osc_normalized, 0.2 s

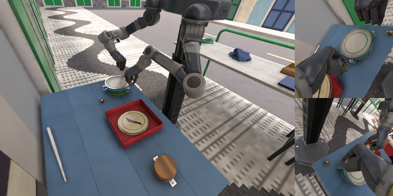R 357 -123 100, 0 0 -100, -54 84 0, 0, tips 15 41 124, 16 54 126, 6 44 74, -10 40 66, -21 39 60. L 363 78 100, 0 0 -100, -92 40 0, 1, tips 15 -35 124, 16 -57 125, 6 -45 64, -10 -42 57, -22 -41 51. Base. Camera 639 748 577, -40 -66 -64, -88 47 7

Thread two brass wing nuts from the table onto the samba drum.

[0.018, 0.006, 0.003, -0.002, 0.004, -0.072, 1.00, 0.006, 0.068, -0.025, 0.015, -0.068, -0.028, 0.000, 0.000, -0.017, 0.001, 0.003, -0.016, -0.002, 0.000, -0.013, 0.010, -0.026, 0.004, -0.008, 0.008, 0.079, 1.00, 0.000, -0.013, -0.003, 0.000, 0.009, -0.003, 0.000, 0.000, 0.000, 0.001, -0.005, -0.006, 0.000, 0.000, 0.000, 0.000, 0.000, 0.000]
